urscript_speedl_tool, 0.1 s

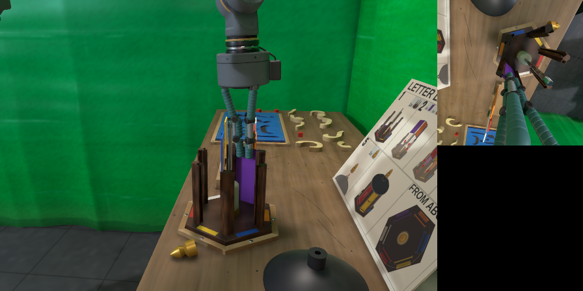R 56 247 651, 6 100 -4, -59 0 -81, 8. Base. Camera 383, 0 34 94, 100 0 0

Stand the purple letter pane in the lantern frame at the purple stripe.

speedl(in_tool([0.000, 0.000, 0.000, 0.02, 0.00, -0.08]), a=5)
rq_move(218)
set_base([0.000, 0.000, 0.00])
